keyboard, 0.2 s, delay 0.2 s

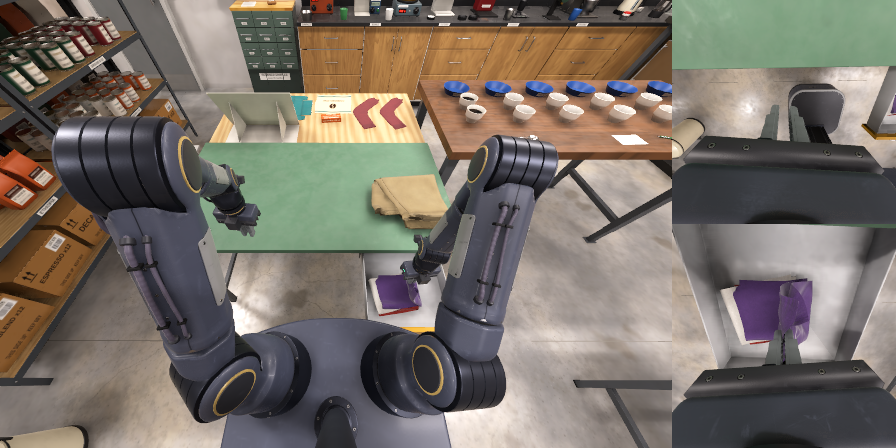R 271 774 295, -1 100 0, 99 1 12, 3. L -278 598 386, 0 100 0, 99 0 -10, 14. Base. Head 0 55. Camera 1590, 0 82 57, 100 0 0

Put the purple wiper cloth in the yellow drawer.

R> a11 f10 s1 z2
